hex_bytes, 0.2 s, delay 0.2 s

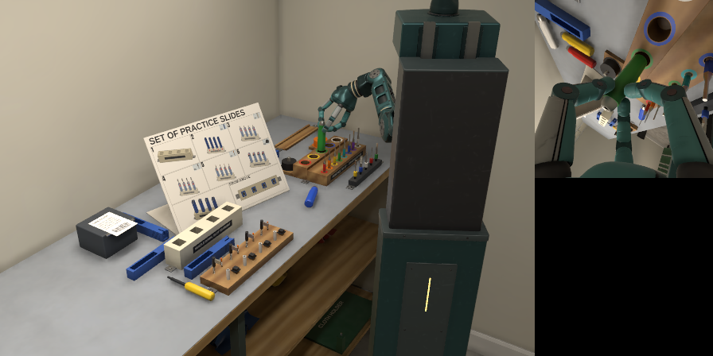R 189 789 1889, -54 82 -19, 66 27 -70, 18, tips 0 -22 152, 8 5 146, -17 10 152. Base. Camera 922, -1 46 89, 100 2 0

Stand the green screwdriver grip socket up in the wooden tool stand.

82180A83E800800800FA88008008008008008007F3800801800800800
